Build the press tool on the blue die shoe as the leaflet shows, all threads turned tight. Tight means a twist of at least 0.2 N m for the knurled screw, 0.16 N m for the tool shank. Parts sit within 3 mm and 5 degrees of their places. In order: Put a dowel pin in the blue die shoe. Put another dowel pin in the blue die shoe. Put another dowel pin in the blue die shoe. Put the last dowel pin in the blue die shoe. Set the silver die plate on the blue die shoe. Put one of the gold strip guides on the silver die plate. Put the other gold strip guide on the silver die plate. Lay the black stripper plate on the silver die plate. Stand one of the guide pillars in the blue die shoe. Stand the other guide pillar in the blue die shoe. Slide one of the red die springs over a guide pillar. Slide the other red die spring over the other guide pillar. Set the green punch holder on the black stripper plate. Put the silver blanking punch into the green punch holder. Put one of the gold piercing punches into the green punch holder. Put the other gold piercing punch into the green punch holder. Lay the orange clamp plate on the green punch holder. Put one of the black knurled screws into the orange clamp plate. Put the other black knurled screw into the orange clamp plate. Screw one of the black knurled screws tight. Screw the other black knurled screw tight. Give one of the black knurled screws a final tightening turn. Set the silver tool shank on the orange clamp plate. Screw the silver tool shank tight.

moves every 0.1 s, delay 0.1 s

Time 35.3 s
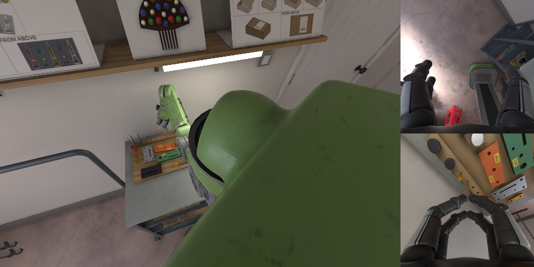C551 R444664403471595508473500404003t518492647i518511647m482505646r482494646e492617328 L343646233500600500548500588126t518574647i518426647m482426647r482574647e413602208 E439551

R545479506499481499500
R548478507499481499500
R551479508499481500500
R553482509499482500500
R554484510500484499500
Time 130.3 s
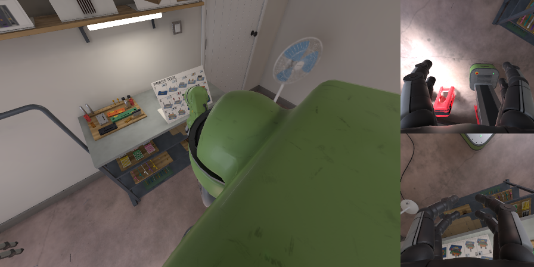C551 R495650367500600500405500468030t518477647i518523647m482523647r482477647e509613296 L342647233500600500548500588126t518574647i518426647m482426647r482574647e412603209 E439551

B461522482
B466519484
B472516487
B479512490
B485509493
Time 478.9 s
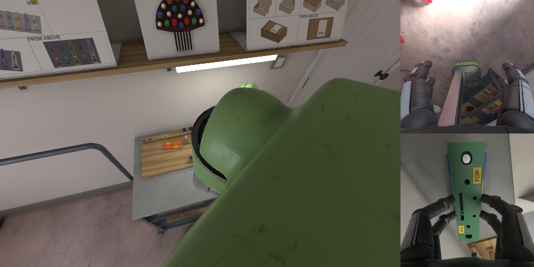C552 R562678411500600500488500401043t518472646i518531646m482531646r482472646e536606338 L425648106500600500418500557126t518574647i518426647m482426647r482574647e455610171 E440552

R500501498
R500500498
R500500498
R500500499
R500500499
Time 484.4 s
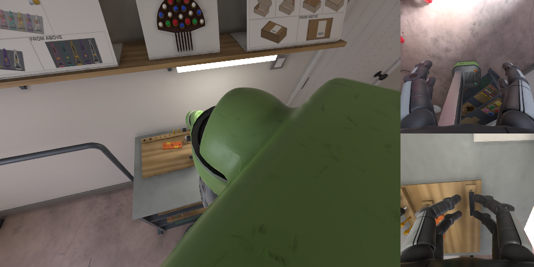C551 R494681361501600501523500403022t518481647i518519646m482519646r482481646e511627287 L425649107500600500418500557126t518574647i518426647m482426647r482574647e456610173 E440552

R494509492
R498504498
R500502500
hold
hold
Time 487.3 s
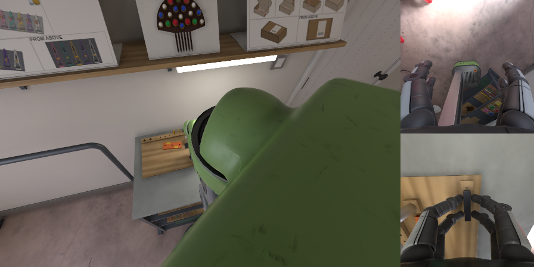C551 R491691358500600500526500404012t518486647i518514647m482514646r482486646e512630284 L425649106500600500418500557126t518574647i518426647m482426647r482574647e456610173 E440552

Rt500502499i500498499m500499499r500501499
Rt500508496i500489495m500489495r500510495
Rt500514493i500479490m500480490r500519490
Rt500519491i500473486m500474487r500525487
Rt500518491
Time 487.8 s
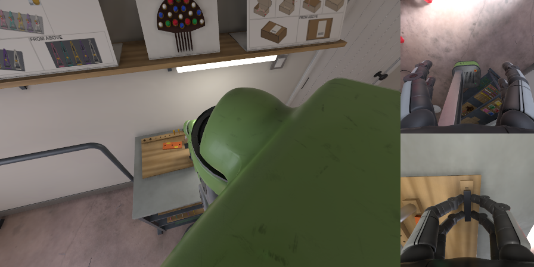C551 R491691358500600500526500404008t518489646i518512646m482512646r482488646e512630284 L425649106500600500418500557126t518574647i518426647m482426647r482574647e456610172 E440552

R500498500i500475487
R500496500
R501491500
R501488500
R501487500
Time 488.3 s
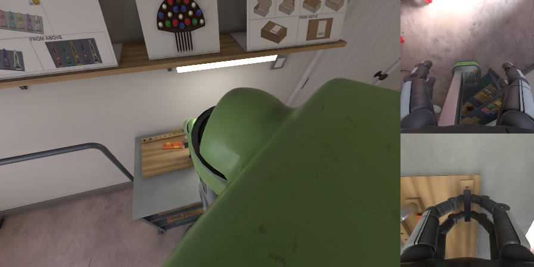C551 R491689358500600500526500404007t518489646i518512646m482512646r482489646e512630284 L425649106500600500418500557126t518574647i518426647m482426647r482574647e456610172 E440552

R500488500
R500492501
hold
R501499500
hold
R501498501
R502493508
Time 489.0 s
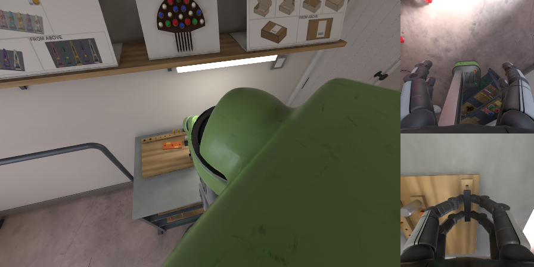C551 R491685358500600500526500404007t518489646i518512646m482512646r482489646e512628284 L425649106500600500418500557126t518574647i518426647m482426647r482574647e456610172 E440552

R504487517500501500500
R506484531500503500500
R509484542499504499500
R510484549500504500500
R511485552500505500500
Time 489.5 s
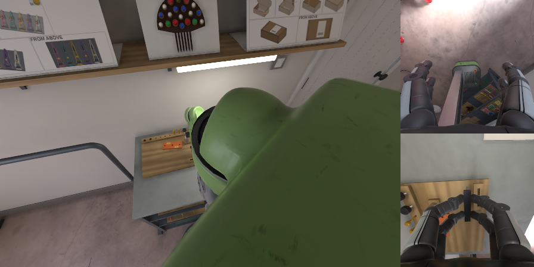C551 R493679370500600499523499403007t518489646i518512646m482512646r482489646e509625297 L425649107500600500418500557126t518574647i518426647m482426647r482574647e456610173 E440552

R512486552500505500500
R513485551501505500500
R518485548501505500500
R523484546501505500500
R530483541501506500500
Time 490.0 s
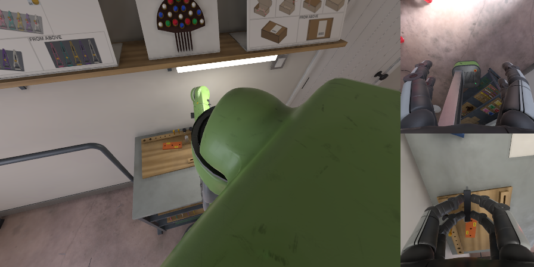C552 R500672397500600498514498401007t518489646i518512646m482512646r482489646e509616322 L425648106500600500418500557126t518574647i518426647m482426647r482574647e456610172 E440552

R537483535501506500500
R544483526501506500500
R549483518501506500500
R552484509501505499500
R553485502501505499500
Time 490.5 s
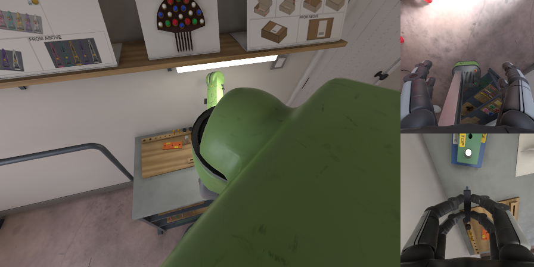C552 R520664415499600497503497400007t518489646i518512646m482512646r482489646e517604339 L425648106500600500418500557126t518574647i518426647m482426647r482574647e456610172 E440552

R554487498501505500500
R554489496501505500500
R554493496500505499500
R552499496500504499500
R542509496500503500500
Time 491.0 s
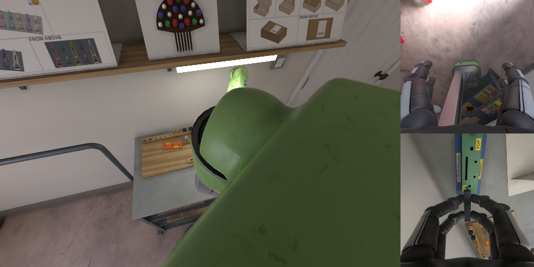C552 R546658415499600498495498400007t518489646i518512646m482512646r482489646e530599342 L425648106500600500418500557126t518574647i518426647m482426647r482574647e455610172 E440552

R530517497500503500500
R516516498
R505509499
R500504499
Ri500474486r500523489
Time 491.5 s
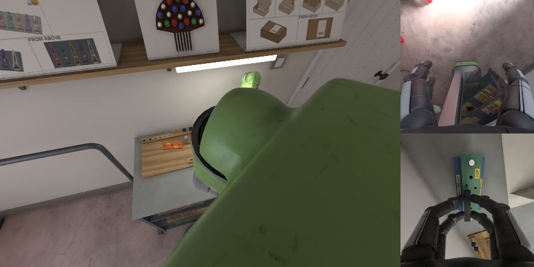C552 R563665414499600497490497401007t518489646i518512646m482512646r482489646e537598343 L425648106500600500418500557126t518574647i518426647m482426647r482574647e455610172 E440552

hold
R500499499
hold
hold
hold
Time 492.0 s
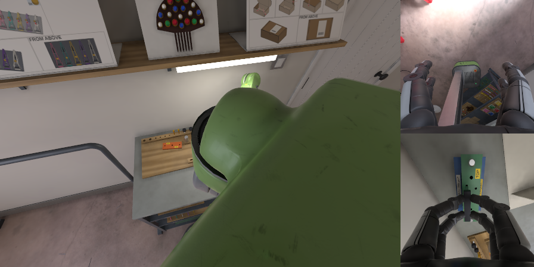C552 R563666414500600498490497401007t518489646i518512646m482512646r482488646e537599343 L425648106500600500418500557126t518574647i518426647m482426647r482574647e455610172 E440552

hold
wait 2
R500498498
R499497498
hold
R499498498
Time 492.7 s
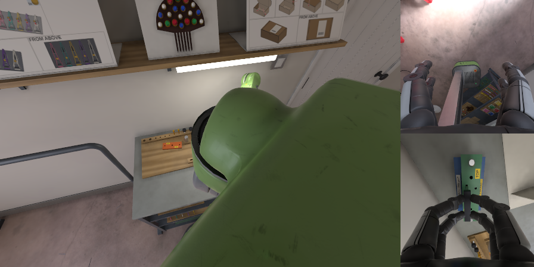C552 R563666414500600498490498401007t518489646i518512646m482512646r482488646e537599343 L425648106500600500418500557126t518574647i518426647m482426647r482574647e455610172 E440552

hold
hold
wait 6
R500500499
R500502499
R500503499
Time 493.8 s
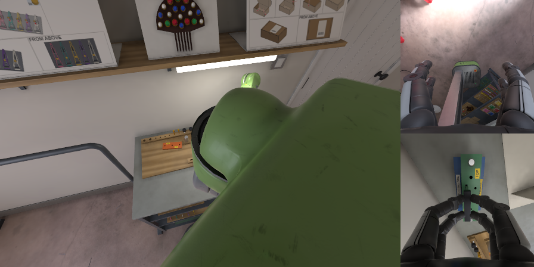C552 R563666414500600498490498401007t518489646i518512646m482512646r482488646e537599343 L425648106500600500418500557126t518574647i518426647m482426647r482574647e455610172 E440552

R500503499501500500500
R500503499
R500504498
R500504498
R499503499
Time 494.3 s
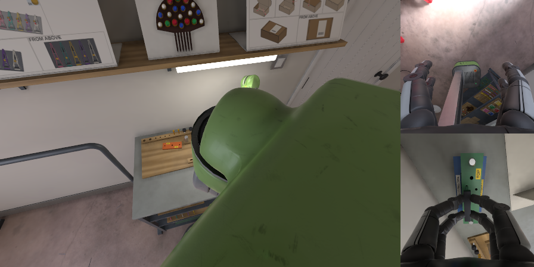C552 R563669414500600498490498400007t518489646i518512646m482512646r482488646e537600343 L425648106500600500418500557126t518574647i518426647m482426647r482574647e455610172 E440552

R499502499
R500502499
R500503499
R500503499
R500504498
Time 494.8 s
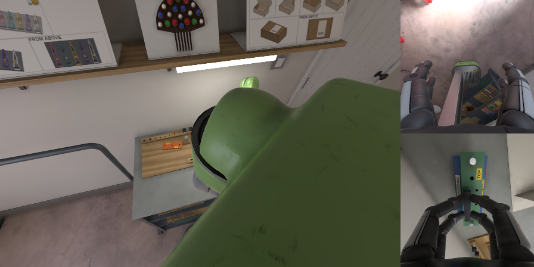C552 R563671414500600498490498400007t518489646i518512646m482512646r482488646e537601343 L425648106500600500418500557126t518574647i518426647m482426647r482574647e455610172 E440552

R500504499
R500504499
R500503499
R500504498
R500504499
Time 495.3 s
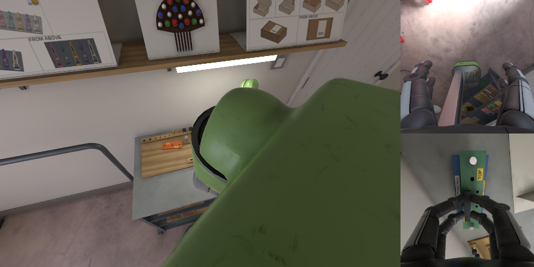C552 R563674414500600498490498400007t518489646i518512646m482512646r482488646e537602343 L425648106500600500418500557126t518574647i518426647m482426647r482574647e455610172 E440552

R499504499
R499504499
R500504498
R500504499
R500504499
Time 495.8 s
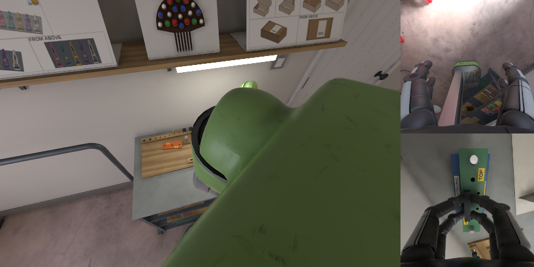C552 R563677414500600498490498400007t518489646i518512646m482512646r482488646e537602343 L425648106500600500418500557126t518574647i518426647m482426647r482574647e455610172 E440552

R500504499
R500503499
R500504499
hold
R500500499
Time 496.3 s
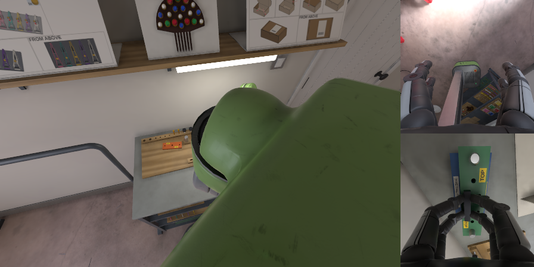C552 R563680414500600498490498400007t518489646i518512646m482512646r482488646e537603344 L425648106500600500418500557126t518574647i518426647m482426647r482574647e455610172 E440552

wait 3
Rt500509496i500486494m500488495r500512495
R500499499t500501500i500499500m500499500r500501500
Rt500499500i500501500m500501500r500499500
Rt500499500i500501500m500501500r500499500
Rt500498499i500502499m500501499r500498499
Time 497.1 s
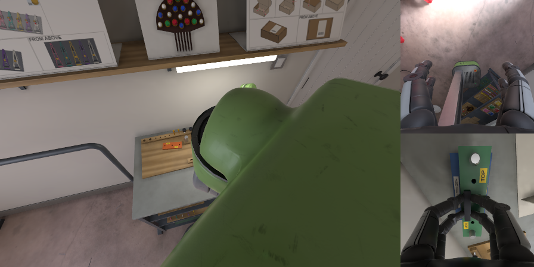C552 R563681414500600498490498400010t518487647i518513647m482513647r482487646e537603344 L425648106500600500418500557126t518574647i518426647m482426647r482574647e455610172 E440552

Rt500498499i500502499m500502499r500498499
Rt500494500i500505500m500505500r500495500
Rt500495500
hold
Rt500499500i500501500
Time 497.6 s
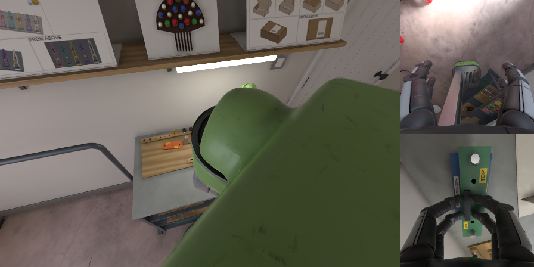C552 R563681414500600498490498400020t518482646i518518646m482517646r482483646e537603344 L425648106500600500418500557126t518574647i518426647m482426647r482574647e455610172 E440552

R500497498
R499493498
R500491499
R499491499
R500492499
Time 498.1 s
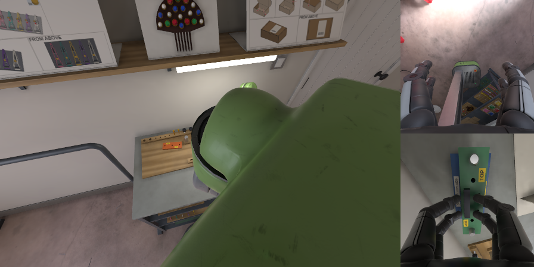C552 R563679414500600498490498400022t518481646i518519646m482519646r482481646e537603343 L425648106500600500418500557126t518574647i518426647m482426647r482574647e455610172 E440552

hold
hold
hold
R495492501500504500500
R489484502501508501500
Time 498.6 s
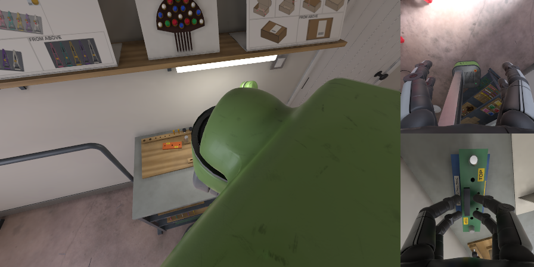C552 R563677414500600498490498401022t518481646i518519646m482519646r482481646e537602343 L425648106500600500418500557126t518574647i518426647m482426647r482574647e455610172 E440552

R482479504501512502500
R475477506501516504500
R472476507501518504500
R473478507501518504500
R471480506501518504500
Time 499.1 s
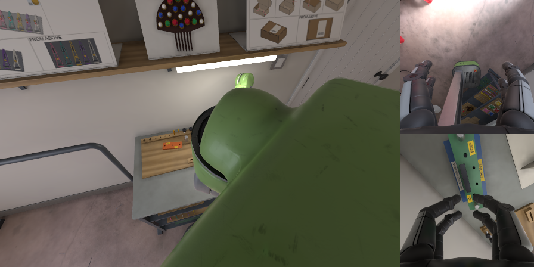C552 R551665417495600501463499407022t518481646i518519646m482519646r482481646e533602343 L425648106500600500418500557126t518574647i518426647m482426647r482574647e455610172 E440552

R468482505502519504500
R463487504502519504500
R458492502502518504500
R452497499503518503500
R448502497503518503500
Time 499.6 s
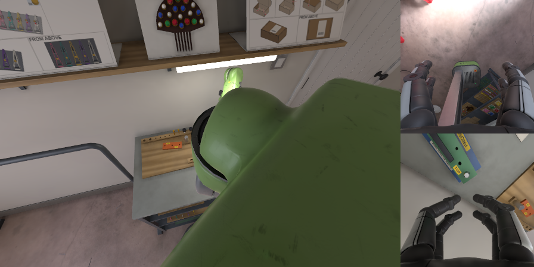C552 R531659420490599508434499425022t518481646i518519646m482519646r482481646e526606341 L425648106500600500418500557126t518574647i518426647m482426647r482574647e455610172 E440552

R446507495502517503500
R446511494502515502500
R447516492502513502500
R448518492503512502500
R449518491503512502500
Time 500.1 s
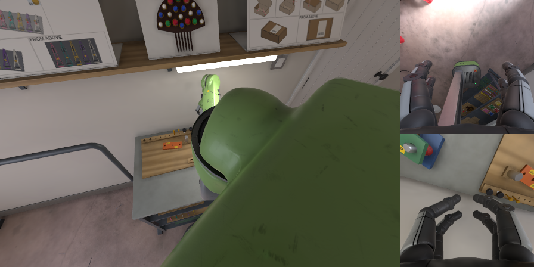C552 R503665418490598515415500447022t518481646i518519646m482519646r482481646e513616333 L425648106500600500418500557126t518574647i518426647m482426647r482574647e456610172 E440552

R449518491503512502500
R449518491503513502500
R449518491503514501500
R451517491503516501500
R454516492504518502500
